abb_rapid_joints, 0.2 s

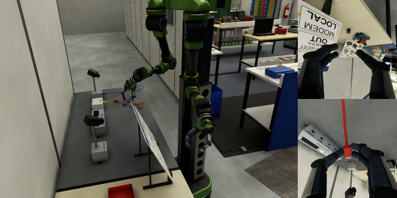R joints -24 -32 130 -44 -66 -96, 373 -168 175, 36 12 -92, -67 72 -17, 15, tips 0 -16 144, 12 16 146, -12 16 146. L joints 62 -18 119 -8 -37 -106, 347 591 228, 76 30 -57, -37 93 0, 44, tips 0 31 145, 12 -30 146, -12 -30 147. Torso joints 816. Base. Camera 931 1276 899, -41 -81 -42, -88 47 -3
T_ROB_R: MoveAbsJ [-24.2,-31.9,129.7,-43.6,-65.6,-95.9], vmax, fine, tool0;
T_ROB_R: g_MoveTo 14.8;
T_ROB_R: Set_thumb [0.0,-15.8,144.2];
T_ROB_R: Set_index [11.5,16.1,145.7];
T_ROB_R: Set_middle [-11.5,16.1,146.2];
T_ROB_L: MoveAbsJ [62.3,-18.2,119.2,-7.7,-37.3,-105.8], vmax, fine, tool0;
T_ROB_L: g_MoveTo 43.9;
T_ROB_L: Set_thumb [0.0,31.1,145.5];
T_ROB_L: Set_index [11.5,-30.3,146.2];
T_ROB_L: Set_middle [-11.5,-29.6,146.6];
Set_torso [815.9];
Set_base [0.0,0.0,0.0];

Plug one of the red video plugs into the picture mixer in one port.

T_ROB_R: MoveAbsJ [-23.5,-32.2,129.9,-43.3,-65.0,-96.2], vmax, fine, tool0;
T_ROB_R: g_MoveTo 0.0;
T_ROB_R: Set_thumb [0.0,7.9,132.7];
T_ROB_R: Set_index [11.5,-4.7,136.8];
T_ROB_R: Set_middle [-11.5,-4.7,136.4];
T_ROB_L: MoveAbsJ [62.2,-18.5,119.7,-8.0,-37.2,-105.5], vmax, fine, tool0;
T_ROB_L: g_MoveTo 44.0;
T_ROB_L: Set_thumb [0.0,31.1,145.4];
T_ROB_L: Set_index [11.5,-30.4,146.1];
T_ROB_L: Set_middle [-11.5,-29.7,146.5];
Set_base [3.7,9.6,0.0];
